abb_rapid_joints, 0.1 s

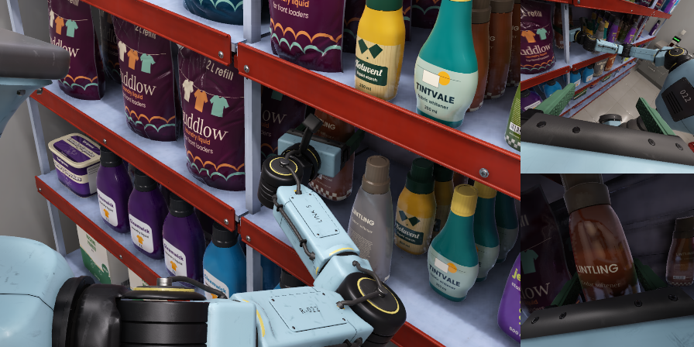R joints 47 48 -44 88 -23 -56 -101, 666 -457 143, 87 -49 2, -49 -87 1, 86. L joints 74 33 -37 88 -59 90 -33, 448 87 288, -19 -87 -46, -98 16 12, 110. Torso joints 418. Camera -460 -353 751, 85 3 -53, 3 -100 0
T_ROB_R: MoveAbsJ [47.4,47.5,-44.2,87.5,-23.2,-56.0,-100.8], vmax, fine, tool0;
T_ROB_R: g_MoveTo 86.0;
T_ROB_L: MoveAbsJ [73.8,32.6,-36.8,88.4,-59.0,89.5,-33.1], vmax, fine, tool0;
T_ROB_L: g_MoveTo 110.0;
Set_torso [418.3];

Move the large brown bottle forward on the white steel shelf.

T_ROB_R: MoveAbsJ [42.8,51.5,-43.3,98.7,-22.9,-63.0,-100.8], vmax, fine, tool0;
T_ROB_R: g_MoveTo 78.6;
T_ROB_L: MoveAbsJ [73.7,32.6,-36.8,88.4,-59.0,89.6,-33.2], vmax, fine, tool0;
